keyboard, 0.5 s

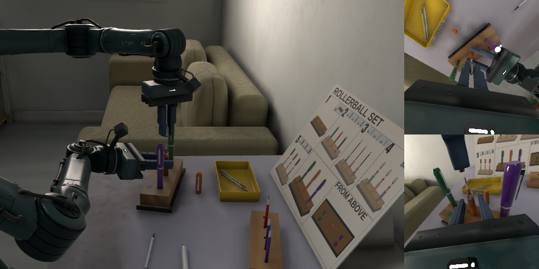R -71 465 919, 88 20 42, 44 -2 -90, 30. L -68 380 919, -1 100 1, -85 0 -53, 11. Base. Camera 548, 2 39 92, 100 -5 0

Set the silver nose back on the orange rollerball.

R> d1 f1 s1 L> d1 f8 x11
